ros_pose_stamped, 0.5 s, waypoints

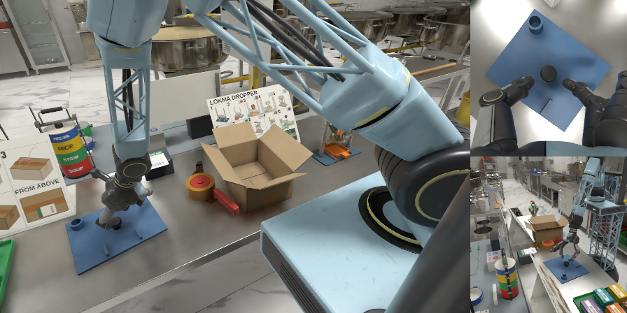R 597 484 877, 35 31 -88, 67 -74 0, 54, tips 0 -40 176, 30 125 157, 0 38 178, -30 125 157. Camera -86 406 1470, 74 -37 -56, -46 -89 -3
pose: {position: {x: 0.5971, y: 0.4837, z: 0.8772}, orientation: {x: -0.904, y: -0.351, z: -0.226, w: 0.086}}
gripper: {position: 0.0545}
thumb: {thumb_x: 0.0000, thumb_y: -0.0399, thumb_z: 0.1757}
index: {index_x: 0.0303, index_y: 0.1246, index_z: 0.1568}
middle: {middle_x: 0.0000, middle_y: 0.0379, middle_z: 0.1777}
ring: {ring_x: -0.0303, ring_y: 0.1247, ring_z: 0.1569}

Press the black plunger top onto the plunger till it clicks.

pose: {position: {x: 0.6128, y: 0.4974, z: 0.8402}, orientation: {x: -0.905, y: -0.351, z: -0.227, w: 0.085}}
gripper: {position: 0.0547}
thumb: {thumb_x: 0.0000, thumb_y: -0.0401, thumb_z: 0.1757}
index: {index_x: 0.0303, index_y: 0.1246, index_z: 0.1567}
middle: {middle_x: 0.0000, middle_y: 0.0380, middle_z: 0.1777}
ring: {ring_x: -0.0303, ring_y: 0.1256, ring_z: 0.1567}
